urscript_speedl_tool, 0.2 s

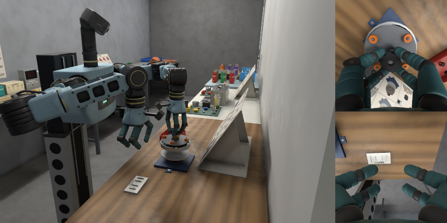R -96 333 703, 0 100 0, -35 0 -94, 37, tips 19 -26 111, 19 26 111, -19 26 111, -19 -26 110. L 33 371 940, -2 100 0, -42 -1 91, 13, tips 21 12 130, 19 -17 131, -19 -10 130, -19 14 131. Base. Camera 517, 0 30 96, 100 0 0

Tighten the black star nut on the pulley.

speedl(in_tool([0.000, 0.000, 0.000, 0.00, 0.00, 0.00]), a=5) # right
rq_move(173) # right
set_thumb([0.000, 0.000, 0.000]) # right
set_index([0.000, 0.000, 0.000]) # right
set_middle([0.000, 0.000, 0.000]) # right
set_ring([0.000, 0.000, 0.000]) # right
speedl(in_tool([0.000, 0.000, 0.000, 0.00, 0.00, 0.00]), a=5) # left
rq_move(223) # left
set_thumb([0.007, 0.007, 0.002]) # left
set_index([0.000, -0.009, 0.000]) # left
set_middle([0.000, -0.009, 0.001]) # left
set_ring([0.000, 0.010, 0.002]) # left
set_base([0.000, 0.000, 0.00])
